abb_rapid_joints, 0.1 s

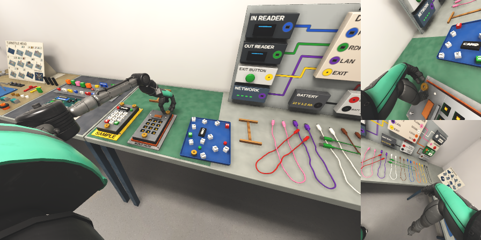R joints 118 106 -67 134 -89 103 -137, 289 -398 362, -1 1 -100, 94 -34 -1, 96, tips 15 -12 123, 21 106 124, 4 106 125, -13 107 122, -28 104 102. L joints 50 62 -46 70 84 -53 -20, 575 448 57, 0 -1 -100, -96 29 0, 28, tips 16 -25 125, 24 -68 125, 5 -68 125, -10 -40 62, -21 -40 56. Torso joints 321. Base. Camera 97 47 505, 64 43 -64, 54 -84 -3
T_ROB_R: MoveAbsJ [118.0,106.2,-67.2,133.8,-88.9,103.0,-136.9], vmax, fine, tool0;
T_ROB_R: g_MoveTo 96.0;
T_ROB_R: Set_thumb [15.0,-12.0,123.1];
T_ROB_R: Set_index [21.1,105.7,124.2];
T_ROB_R: Set_middle [4.0,106.3,125.3];
T_ROB_R: Set_ring [-12.5,106.7,121.6];
T_ROB_R: Set_little [-28.1,104.4,102.2];
T_ROB_L: MoveAbsJ [50.2,62.5,-45.7,70.3,83.7,-53.2,-20.0], vmax, fine, tool0;
T_ROB_L: g_MoveTo 27.9;
T_ROB_L: Set_thumb [16.1,-25.0,124.7];
T_ROB_L: Set_index [24.2,-68.0,125.0];
T_ROB_L: Set_middle [5.4,-67.8,125.1];
T_ROB_L: Set_ring [-10.2,-40.3,62.2];
T_ROB_L: Set_little [-21.5,-39.7,55.9];
Set_torso [320.9];
Set_base [0.0,0.0,0.0];

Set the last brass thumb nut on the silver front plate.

T_ROB_R: MoveAbsJ [118.0,106.3,-67.2,133.8,-88.9,103.0,-136.9], vmax, fine, tool0;
T_ROB_L: MoveAbsJ [50.5,64.2,-45.2,73.8,83.6,-54.7,-18.2], vmax, fine, tool0;
T_ROB_L: g_MoveTo 30.8;
T_ROB_L: Set_thumb [15.7,-24.4,124.4];
T_ROB_L: Set_index [24.2,-69.7,124.9];
T_ROB_L: Set_middle [6.3,-69.7,125.0];
T_ROB_L: Set_ring [-10.2,-40.3,64.1];
T_ROB_L: Set_little [-21.5,-39.7,57.8];
